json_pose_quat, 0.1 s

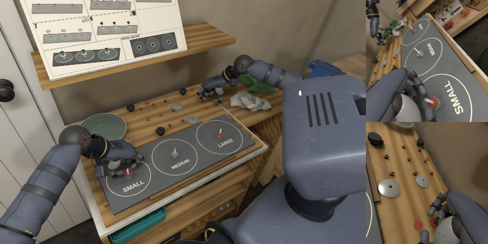R 600 -252 56, -1 0 -100, 78 63 -1, 15, tips 17 25 107, 17 68 108, 7 43 74, -10 40 66, -22 39 59. L 447 194 54, 0 0 -100, -6 100 0, 14, tips 18 -26 107, 18 -67 108, 7 -44 65, -10 -42 58, -22 -41 52. Base. Camera 11 306 671, 59 -43 -68, -54 -84 5
{"right": {"position": [0.600, -0.252, 0.056], "rotation": [0.005, -0.432, -0.902, 0.001], "gripper": 0.015, "thumb": [0.017, 0.025, 0.107], "index": [0.017, 0.068, 0.108], "middle": [0.007, 0.043, 0.074], "ring": [-0.010, 0.040, 0.066], "little": [-0.022, 0.039, 0.059]}, "left": {"position": [0.447, 0.194, 0.054], "rotation": [0.001, 0.031, -1.000, 0.002], "gripper": 0.014, "thumb": [0.018, -0.026, 0.107], "index": [0.018, -0.067, 0.108], "middle": [0.007, -0.044, 0.065], "ring": [-0.010, -0.042, 0.058], "little": [-0.022, -0.041, 0.052]}, "base": [0.000, 0.000, 0.000]}

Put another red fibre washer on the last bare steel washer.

{"right": {"position": [0.608, -0.249, 0.053], "rotation": [0.001, -0.433, -0.902, -0.001], "thumb": [0.016, 0.025, 0.107], "index": [0.018, 0.068, 0.108], "ring": [-0.010, 0.040, 0.065], "little": [-0.021, 0.039, 0.059]}, "left": {"position": [0.448, 0.205, 0.071], "rotation": [0.000, 0.064, -0.998, 0.002], "gripper": 0.015, "index": [0.017, -0.068, 0.108], "middle": [0.007, -0.043, 0.072], "ring": [-0.010, -0.040, 0.062], "little": [-0.021, -0.040, 0.056]}}
